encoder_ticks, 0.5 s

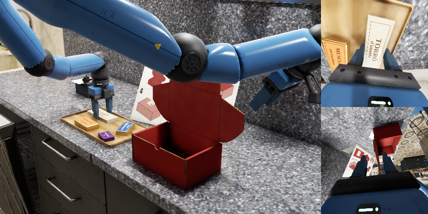R joints 17 53 47 37 -112 -105, 667 -264 259, -7 61 -79, -99 -14 -1, 45. L joints 28 29 57 0 -85 -109, 541 460 24, 0 0 -100, 99 15 0, 54. Torso joints 845. Base. Camera -51 -875 576, 52 78 -34, 83 -55 0
2242,2648,2580,2475,773,858,45,2366,2377,2691,2050,1078,803,54,845,0,0,2048

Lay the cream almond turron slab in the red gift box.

2243,2648,2581,2475,773,858,45,2337,2330,2870,2042,955,832,45,845,0,0,2048
